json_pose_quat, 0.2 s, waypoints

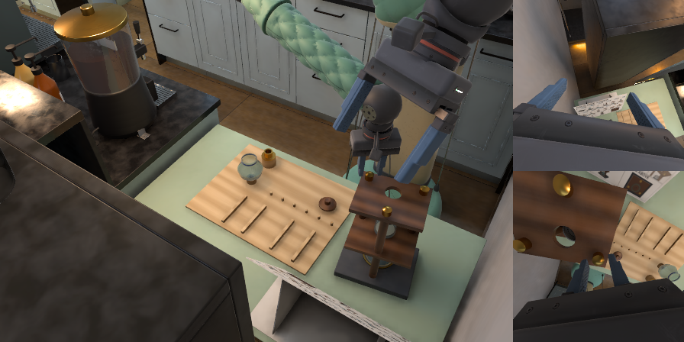R 765 165 337, 0 0 -100, 61 -79 0, 36. L 1131 298 773, 56 -20 -81, -40 -91 -6, 110. Camera 1534 449 1164, -53 -46 -72, -60 80 -7
{"right": {"position": [0.765, 0.165, 0.337], "rotation": [0.001, 0.947, 0.321, 0.000], "gripper": 0.036}, "left": {"position": [1.131, 0.298, 0.773], "rotation": [0.038, 0.928, -0.204, 0.308], "gripper": 0.110}}

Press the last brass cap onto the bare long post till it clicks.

{"right": {"position": [0.765, 0.165, 0.344]}}
